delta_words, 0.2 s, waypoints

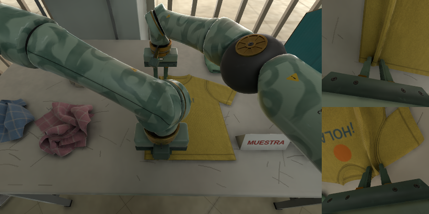R 0 397 452, 0 100 1, -100 0 0, 23. L 1 396 152, 0 100 0, 100 0 -1, 24. Base. Head 0 52. Camera 411, 0 79 62, 100 0 0

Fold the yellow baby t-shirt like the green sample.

R down 4 tipaway 0 close 5 L down 3 away 1 tipaway 0 close 6 B500500500
